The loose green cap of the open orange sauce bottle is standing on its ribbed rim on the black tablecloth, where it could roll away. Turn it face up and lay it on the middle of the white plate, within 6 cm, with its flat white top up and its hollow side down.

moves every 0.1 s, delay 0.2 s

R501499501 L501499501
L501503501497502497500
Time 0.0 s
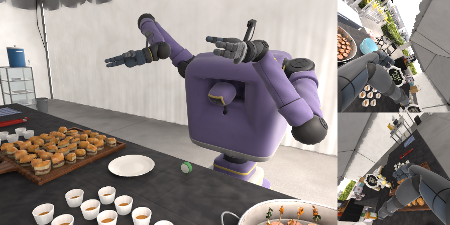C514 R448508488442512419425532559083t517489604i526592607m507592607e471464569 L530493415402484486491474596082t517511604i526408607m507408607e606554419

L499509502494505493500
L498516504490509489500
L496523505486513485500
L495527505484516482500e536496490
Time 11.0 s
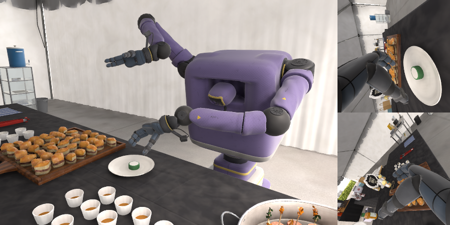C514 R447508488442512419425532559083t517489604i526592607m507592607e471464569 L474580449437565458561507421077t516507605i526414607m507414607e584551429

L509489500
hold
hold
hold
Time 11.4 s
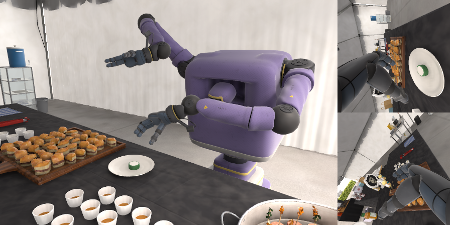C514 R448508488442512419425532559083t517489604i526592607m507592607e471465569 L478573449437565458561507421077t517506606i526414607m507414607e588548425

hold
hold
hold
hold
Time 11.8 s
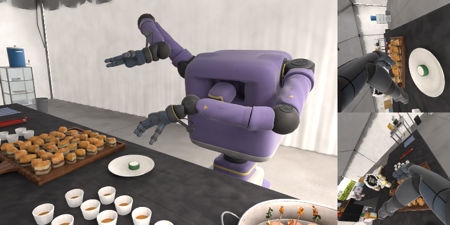C514 R447508488442512419425532559083t517489604i526592607m507592607e471465569 L478573449437565458561507421077t517506606i526414607m507414607e588548425

hold
hold
hold
hold
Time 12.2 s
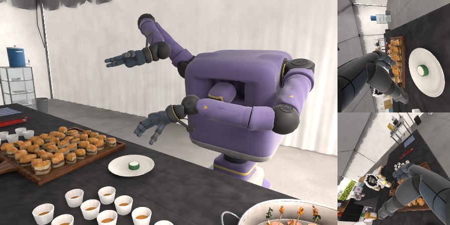C514 R447508488442512419425532559083t517489604i526592607m507592607e471464569 L478573449437565458561507421077t517506606i526414607m507414607e588548425

done
